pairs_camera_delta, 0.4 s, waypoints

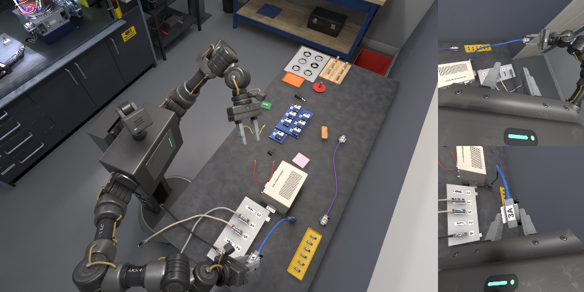R 108 389 840, 75 6 66, 66 9 -75, 35. L 107 -23 858, 21 97 13, -88 24 -42, 44. Base. Camera 1332, -2 -52 -85

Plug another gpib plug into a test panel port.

R: position x=-14 y=-66 z=-108 rotation rx=-8.6 ry=+10.7 rz=-10.8 grip=-35 | L: position x=+0 y=+0 z=+1
